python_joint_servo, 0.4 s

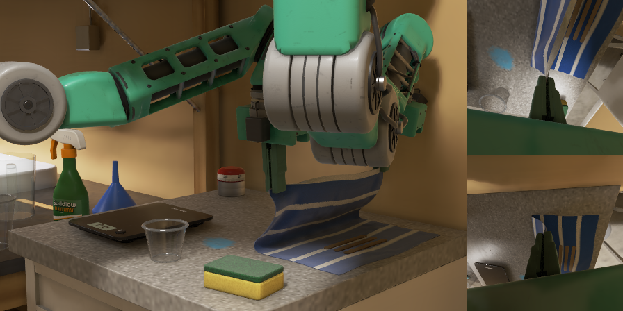R joints 11 5 51 57 142 131 147, 561 -303 98, 17 13 -98, -36 -91 -18, 2. L joints -49 -15 80 43 131 131 149, 335 -143 98, 6 -4 -100, -54 -84 0, 2. Torso joints 498. Base. Camera -728 -292 324, 97 20 -15, 20 -98 0
right.servo_j([0.188, 0.080, 0.882, 0.995, 2.480, 2.279, 2.563])
right.gripper.move(0.002)
left.servo_j([-0.857, -0.270, 1.395, 0.758, 2.291, 2.283, 2.593])
left.gripper.move(0.002)
torso.move(0.498)
base.move(0.000, 0.000, 0.000)

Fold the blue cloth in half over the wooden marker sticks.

right.servo_j([0.356, -0.040, 0.833, 1.106, 2.615, 2.196, 2.586])
right.gripper.move(0.000)
left.servo_j([-0.990, -0.172, 1.209, 0.778, 2.368, 2.124, 2.823])
left.gripper.move(0.000)
